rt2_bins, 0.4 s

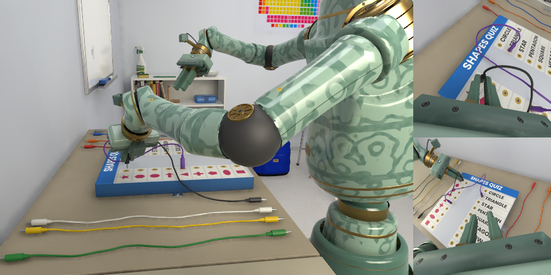R 530 -218 226, 40 58 -71, 82 -57 -1, 22. L 614 81 82, 39 -58 -72, -83 -56 1, 10. Base. Camera 328 891 359, 10 -96 -26, -99 -11 1

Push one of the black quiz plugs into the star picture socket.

0 128 128 128 128 128 128 205 132 123 128 128 128 129 255 128 128 128
